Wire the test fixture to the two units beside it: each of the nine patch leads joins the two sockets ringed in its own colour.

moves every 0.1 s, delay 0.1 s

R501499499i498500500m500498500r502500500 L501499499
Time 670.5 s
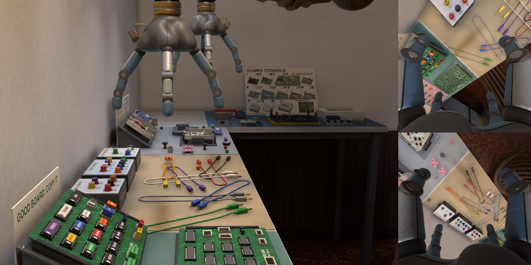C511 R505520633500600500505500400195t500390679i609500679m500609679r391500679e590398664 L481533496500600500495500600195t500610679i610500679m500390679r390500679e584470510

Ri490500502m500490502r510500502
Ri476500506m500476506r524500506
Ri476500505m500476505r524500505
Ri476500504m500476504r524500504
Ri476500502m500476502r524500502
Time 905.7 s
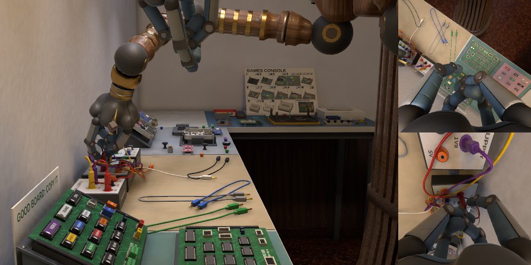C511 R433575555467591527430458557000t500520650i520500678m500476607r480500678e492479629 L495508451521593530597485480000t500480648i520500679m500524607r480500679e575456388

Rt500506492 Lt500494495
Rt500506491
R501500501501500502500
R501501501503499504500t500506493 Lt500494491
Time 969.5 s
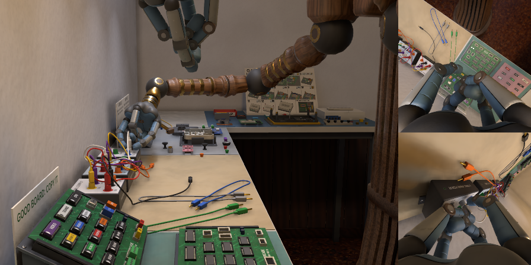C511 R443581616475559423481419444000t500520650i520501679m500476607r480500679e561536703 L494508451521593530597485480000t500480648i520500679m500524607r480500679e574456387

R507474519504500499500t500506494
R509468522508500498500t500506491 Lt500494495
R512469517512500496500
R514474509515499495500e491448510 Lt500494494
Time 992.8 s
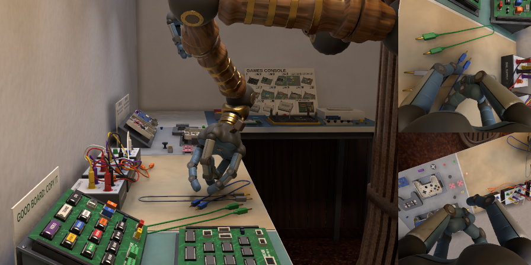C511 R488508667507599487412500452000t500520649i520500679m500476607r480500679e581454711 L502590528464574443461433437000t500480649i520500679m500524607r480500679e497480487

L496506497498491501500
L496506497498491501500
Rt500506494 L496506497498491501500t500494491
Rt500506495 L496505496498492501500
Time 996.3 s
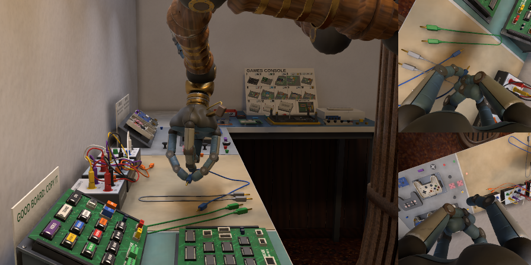C511 R488509667507599487412500452000t500520649i520500679m500476607r480500679e581454711 L491580526493591459483458411000t500480650i514498676m500524608r487498676e502474457

Rt500506495 L488485508515489498500e509502471
Rt500506494 L488487508515489499500
Rt500506491 L488487508515489500500
L488487508515489501500
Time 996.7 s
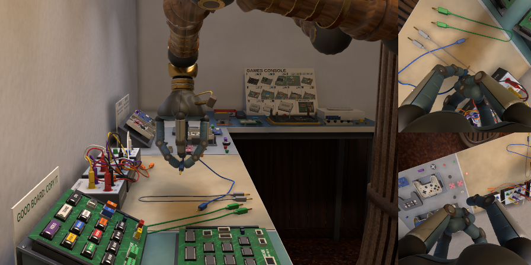C511 R488508667507599487412500452000t500520650i520500679m500477607r480500679e581454711 L486574531500598480499480402000t500480650i514498676m500524607r487498676e506475445

L488488508515489501500
L488489508515490502500
L488490508516490502500e511512476
Rt500506494 L488490507516489503500
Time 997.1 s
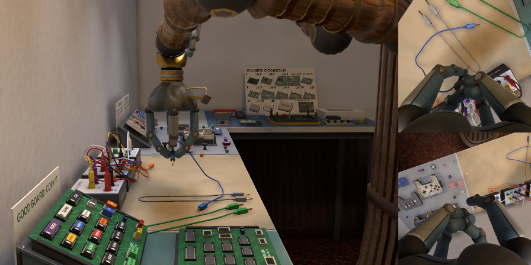C511 R488508667507599487412500452000t500520648i520500679m500476607r480500679e581454711 L480569535500600502515502401000t500480650i514498676m500524608r487498676e511480434

Rt500506495 L487490507515489504500
L488491507515490504500
Rt500506494 L487492507515490505500
L487493507515490506500
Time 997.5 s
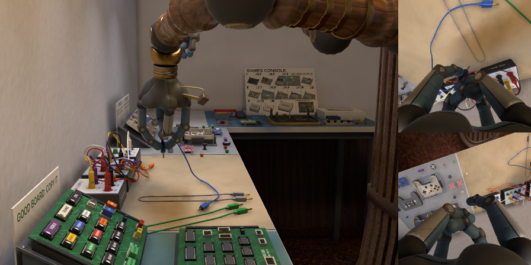C511 R488508667507599487412500452000t500520650i520500679m500476607r480500679e581454711 L474565540493597524530525408000t500480650i514498676m500524607r487498676e516487424

Rt500506491 L486493507514490506500e511516484
L486494508514489506500
L485494509514489507500
L483495510514490508500
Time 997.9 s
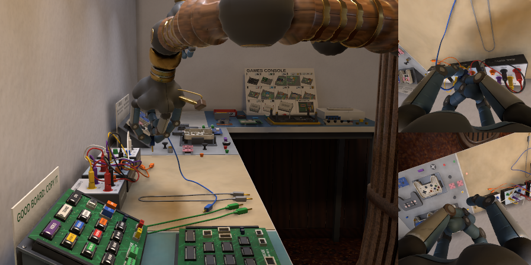C511 R488508667507599487412500452000t500520648i520500679m500476607r480500679e581454711 L466562545479588542541547422000t500480650i514498676m500524608r487498676e520494418

L481497511514490509500
Rt500506494 L478500514513490509500
Rt500506495 L475503516512490510500
L473509517512490510500
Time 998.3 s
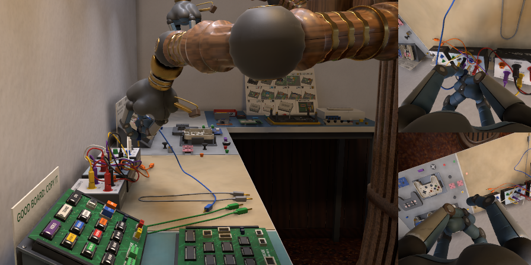C511 R488508667507599487412500452000t500520649i520500679m500476607r480500679e581454711 L456560551461575553545566439000t500480650i514498676m500524607r487498676e522508417

Rt500506495 L474516517511491509500e502548513
Rt500506493 L482520512507494507500
Rt500506491 L492520505503497504500
L497513501501498502500
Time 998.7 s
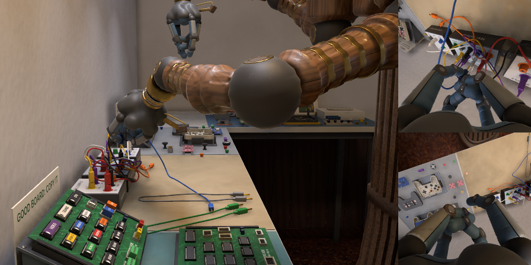C511 R488508667507599487412500452000t500520650i520500679m500477607r480500679e581454711 L446566557449564558543577453000t500480650i514498676m500524608r487498676e523522421

L500505500
hold
hold
Rt500506494
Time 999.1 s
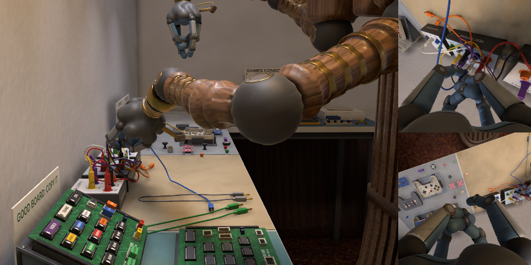C511 R488508667507599487412500452000t500520648i520500679m500476607r480500679e581454711 L445570558447562557543578454000t500480650i514498676m500524608r487498676e524527422

Rt500506495
hold
Rt500506494
hold
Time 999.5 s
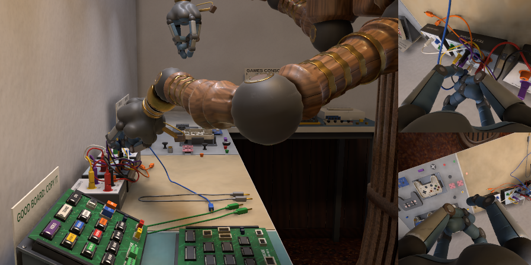C511 R488508667507599487412500452000t500520650i520500679m500476607r480500679e581454711 L445570558447562557543578454000t500480650i514498676m500524608r487498676e524527422

Rt500506491 L501501498500501499500
L501502498500502497500
L500503498500503497500
L500503498500503497500
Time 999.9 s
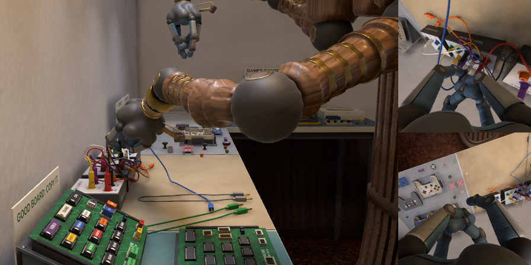C511 R488508667507599487412500452000t500520648i520500679m500476607r480500679e581454711 L445570558449564558544577454000t500480650i514498676m500524608r487498676e524525422

L500503498500503496500
Rt500506494 L501502499500503496500
Rt500506495 L500502498500502497500
L501503498500502497500e495491503
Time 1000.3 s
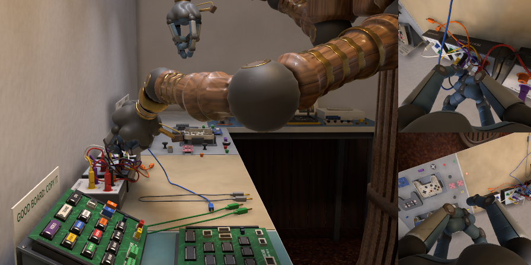C511 R488508667507599487412500452000t500520649i520500679m500476607r480500679e581454711 L445572557456567560546574451000t500480650i514498676m500524607r487498676e522521421

Rt500506495 L501506499e496493502
Rt500506493 L501508499e498501503
Rt500506491 L501507499e499504503
L500504499e499504503
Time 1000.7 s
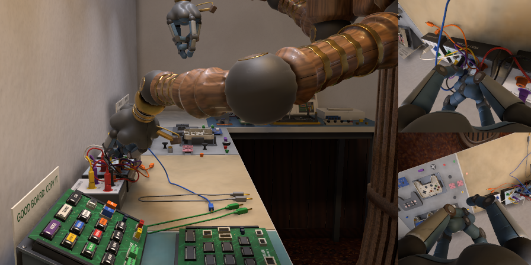C511 R488509667507599487412500452000t500520650i520500679m500477607r480500679e581454711 L445576557458568560547573450000t500480650i514498676m500524608r487498676e522520422

L501503499e499503503
L501502499e499503503
L501501499
R501499499t500506494
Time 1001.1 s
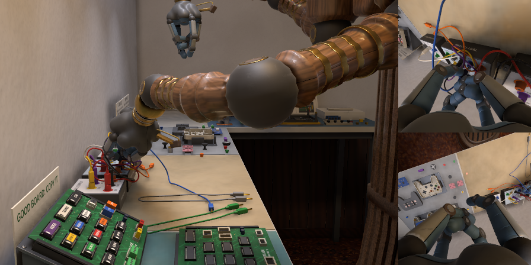C511 R488508667507599487412500452000t500520648i520500679m500476607r480500679e581454711 L444577557458568561547573451000t500480650i514497676m500524607r487498676e522521422

Rt500506495
hold
Rt500506494 L501501500
L501503500
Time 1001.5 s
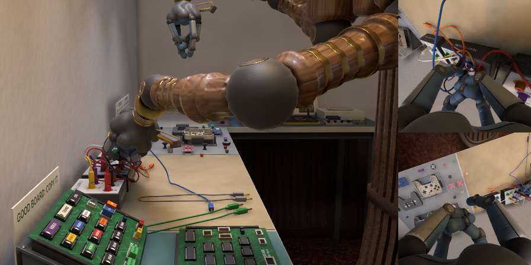C511 R488508667507599487412500452000t500520650i520500679m500476607r480500679e581454711 L444577557458568561547573451000t500480650i514497676m500524608r487497676e522521422

Rt500506491 L501505500
L501507500
L501506499
L501505499
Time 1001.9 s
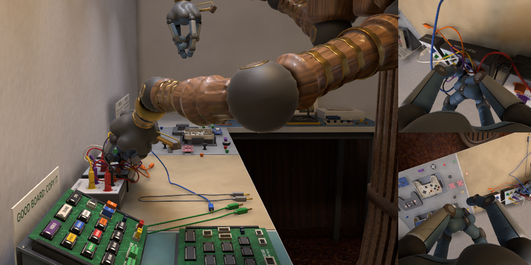C511 R488508667507599487412500452000t500520648i520500679m500476607r480500679e581454711 L445579557458567561547573451000t500480650i514496676m500524607r487496676e522523422

hold
Rt500506494 L500502500
Rt500506495 L500500500
hold
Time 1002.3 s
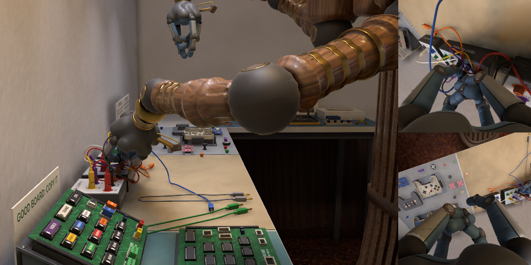C511 R488508667507599487412500452000t500520649i520500679m500476607r480500679e580454711 L445579557458567561547573451000t500480650i514495676m500524608r488496675e522523422

Rt500506495
Rt500506493
Rt500506491
Lt500494492i509500500r491500500
Lt500494493
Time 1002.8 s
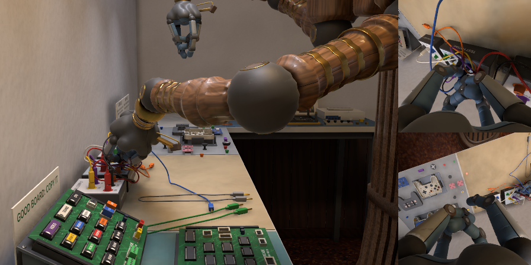C511 R488508667507599487412500452000t500520649i520500679m500476607r480500679e581454711 L444579557458568561547573451000t500480650i514496676m500524608r488496675e522523422

Li510500500r490500500
Lt500494494i509501501r490501501
Rt500506494 Li502503503r497502502
Rt500506495 Lt500494492i498504503r501503503
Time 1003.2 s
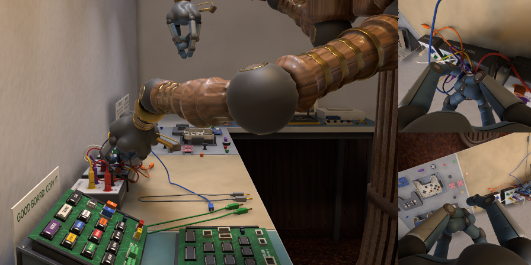C511 R488508667507599487412500452000t500520648i520500679m500476607r480500679e581454711 L444579557458568561547573451000t500480650i523495675m500524608r477497675e522523422

Lt500494491i495504502r505502502
Rt500506494 Li498503502r504502502
hold
Rt500506491
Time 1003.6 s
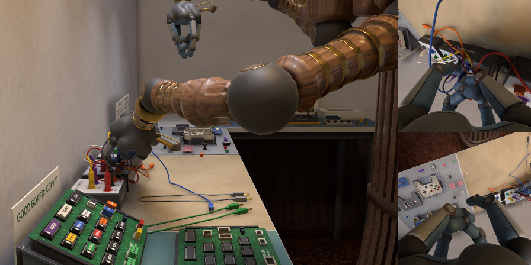C511 R488508667507599487412500452000t500520650i520500679m500476607r480500679e581454711 L444579557458568561547573451000t500480648i519499678m500524607r480499678e522523422

Lt500494494i500501501
hold
Lt500494495
L501498499499500500500
Rt500506494 L501493500496499498500t500494494
Rt500506495 L500488502493499496500t500494491
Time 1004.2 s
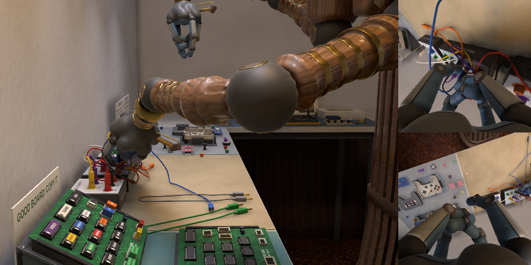C511 R488508667507599487412500452000t500520648i520500679m500476607r480500679e581454711 L444579557458569559547572450000t500480650i519499679m500524608r480500679e522522422

L499488503490498493500
Rt500506494 L498490503487497492500
L498491504486497492500t500494493e474463532
Rt500506491 L499492504486498492500e477464532
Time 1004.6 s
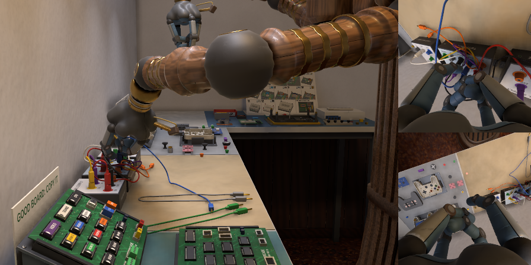C511 R488508667507599487412500452000t500520650i520500679m500476607r480500679e581454711 L444575558464581546556558441000t500480648i520500679m500524607r480500679e514510430

L499494503488498493500t500494494
L500496501492499495500t500494494
L501498500496500498500t500494495
hold
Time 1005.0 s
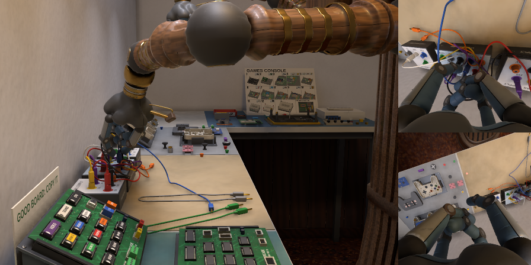C511 R488509667507599487412500452000t500520648i520500679m500476607r480500679e581454711 L443573559471590532562543434000t500480650i520500679m500525607r480500679e507499441

Rt500506494
Rt500506495 Lt500493491
Li490500499r510500499
Rt500506494 Lt500494491i480500488r520500488
Li480500488r520500488
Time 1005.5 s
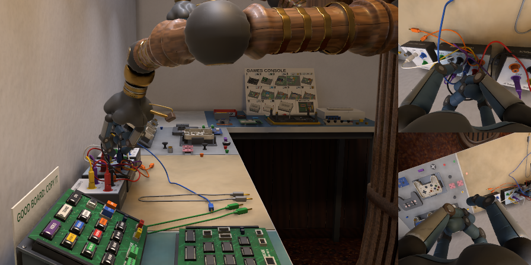C511 R488508667507599487412500452000t500520650i520500679m500476607r480500679e581454711 L443573559471590532561543434000t500480649i516500679m500524608r484500679e506498442

Rt500506491 Lt500494493i480500487r520500487
L501499499t500494494i481501487r519500487
Lt500494495
Li481501486r519500486
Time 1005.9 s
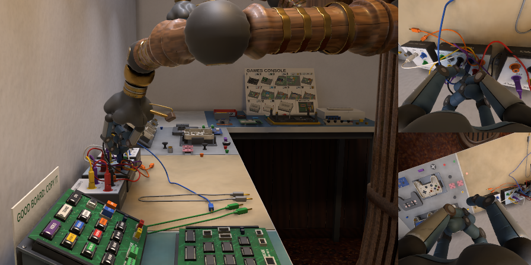C511 R488508667507599487412500452000t500520648i520500679m500476607r480500679e581454711 L443573559471590532561543434000t500480649i511500676m500524607r490500675e506498442

Lt500494495
Rt500506494
Rt500506495 Lt500494492
hold
Rt500506494
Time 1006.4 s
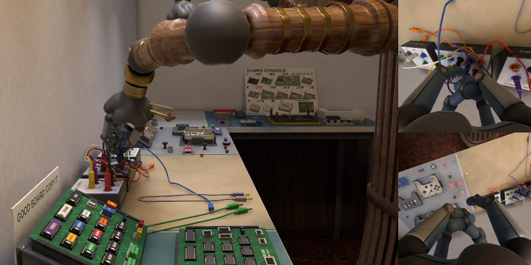C511 R488508667507599487412500452000t500520650i520500679m500476607r480500679e581454711 L443573559471590532561543434000t500480649i511500675m500524608r490500675e506498442

hold
Rt500506491 L501500499
L501506498
L502513498
L502518497
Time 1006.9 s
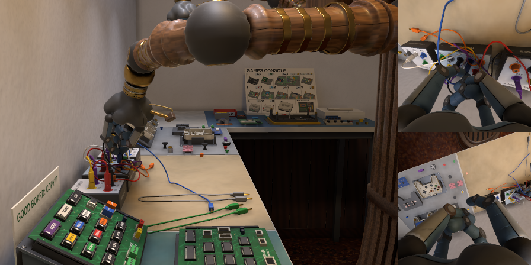C511 R488508667507599487412500452000t500520648i520500679m500476607r480500679e581454711 L443574559471590532561543434000t500480648i511499675m500524607r490500674e506500441

L502520497
Rt500506494 L502524498499499499500t500494495
Rt500506495 L501528499t500494493e498511506
Rt500506495 L500531499t500494492
